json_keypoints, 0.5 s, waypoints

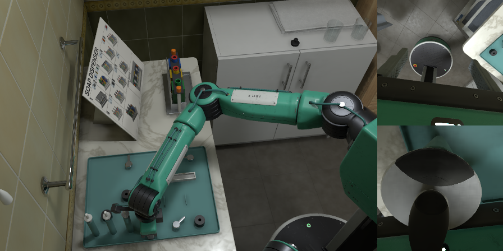R 636 -406 17, 1 0 -100, -46 -89 0, 35. L 578 -17 360, 0 0 -100, 0 -100 0, 110. Base. Camera 793 47 1175, -34 -50 -79, -83 56 0
{"right": {"points": [634.5, -405.9, 137.1, 648.5, -381.2, 17.2, 622.9, -430.5, 17.0]}, "left": {"points": [578.6, -17.3, 480.2, 578.5, -82.1, 360.1, 578.4, 47.9, 360.3]}, "base": [0.0, 0.0, 0.000]}

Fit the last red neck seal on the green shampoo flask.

{"right": {"points": [634.0, -405.7, 137.7, 642.5, -391.2, 17.8, 627.5, -420.0, 17.6]}, "left": {"points": [578.4, -17.6, 480.4, 578.3, -82.3, 360.2, 578.1, 47.7, 360.6]}}
